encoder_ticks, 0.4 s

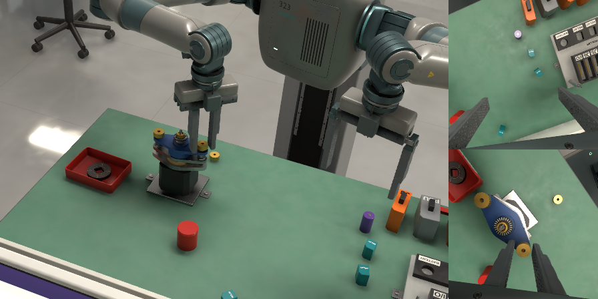R joints 99 16 -87 98 -80 94 -154, 567 2 147, -1 0 -100, -83 55 0, 33. L joints 119 54 -98 96 108 -103 43, 582 371 265, 0 0 -100, 0 100 0, 128. Torso joints 612. Camera 1545 633 1051, -68 -40 -62, -56 83 8
3177,2231,1059,3159,1134,3123,293,33,3401,2663,931,3136,3280,875,2532,128,612

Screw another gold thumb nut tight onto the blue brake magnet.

3208,2232,1019,3160,1157,3088,952,0,3400,2664,930,3137,3279,876,2532,128,613
